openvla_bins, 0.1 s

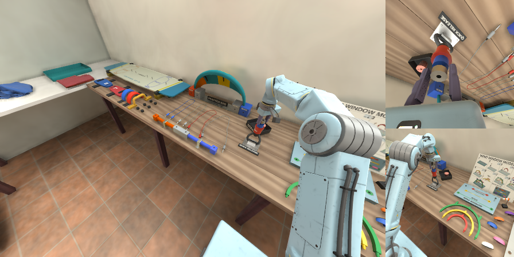R 353 -36 678, -1 73 69, -96 20 -22, 38. Base. Camera 1459, 0 -72 -69

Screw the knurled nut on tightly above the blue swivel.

130 130 127 128 98 100 134 128 128 128
